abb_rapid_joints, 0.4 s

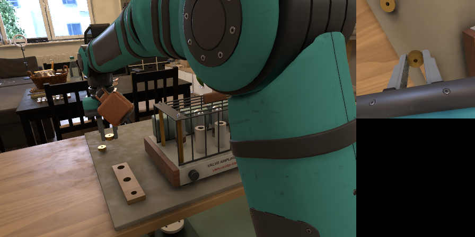R joints 14 15 88 0 77 -163, 784 -179 100, 0 0 -100, -51 -86 0, 25. Camera 146 177 399, 65 -67 -35, -73 -68 -6
MoveAbsJ [13.9,14.9,87.7,0.2,77.2,-163.4], vmax, fine, tool0;
g_MoveTo 25.1;

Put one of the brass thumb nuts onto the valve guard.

MoveAbsJ [17.1,6.1,91.2,-0.2,82.5,-163.9], vmax, fine, tool0;
g_MoveTo 0.0;
